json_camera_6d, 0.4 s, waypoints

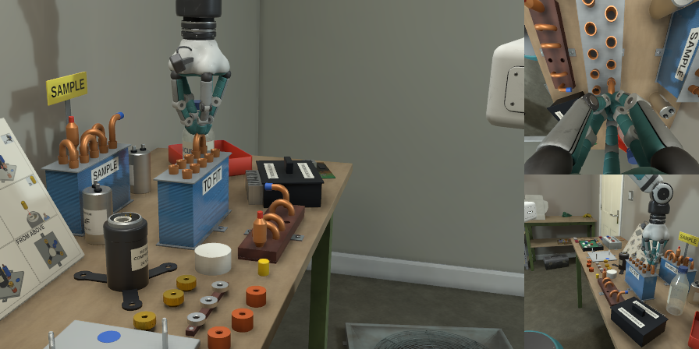R -111 -89 1146, -2 96 29, -36 -28 89, 3, tips 0 -10 148, 11 -3 149, 2 4 150, -8 11 149, -8 -1 151. Base. Camera 414, 1 -96 -29
{"arm": {"position": [-0.111, -0.089, 1.146], "rotation": [-0.932, 0.083, -0.352, -0.361, -0.276, 0.891], "gripper": 0.003, "thumb": [0.000, -0.010, 0.148], "index": [0.011, -0.003, 0.149], "middle": [0.002, 0.004, 0.150], "ring": [-0.008, 0.011, 0.149], "little": [-0.008, -0.001, 0.151]}, "base": [0.000, 0.000, 0.000]}

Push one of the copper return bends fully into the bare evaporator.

{"arm": {"position": [-0.107, -0.104, 1.138], "rotation": [-0.895, 0.117, -0.430, -0.446, -0.256, 0.858], "gripper": 0.014, "thumb": [0.000, -0.015, 0.147], "index": [0.015, -0.004, 0.147], "middle": [0.011, 0.015, 0.149], "ring": [-0.009, 0.012, 0.147], "little": [-0.017, -0.005, 0.149]}, "base": [0.000, 0.000, 0.000]}
